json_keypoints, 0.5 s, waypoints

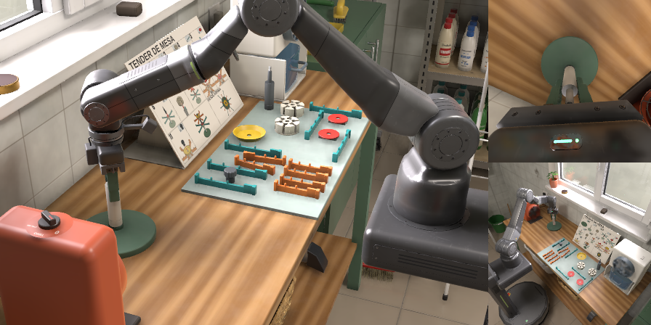R 683 216 113, 0 0 -100, -63 78 0, 27. Base. Camera 2 1255 859, 31 -82 -49, -94 -35 1
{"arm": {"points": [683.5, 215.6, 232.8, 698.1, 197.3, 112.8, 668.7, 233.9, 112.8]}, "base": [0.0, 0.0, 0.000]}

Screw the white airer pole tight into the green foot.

{"arm": {"points": [683.0, 214.9, 232.8, 702.0, 192.6, 112.9, 665.6, 237.8, 112.7]}, "base": [0.0, -0.1, 0.000]}
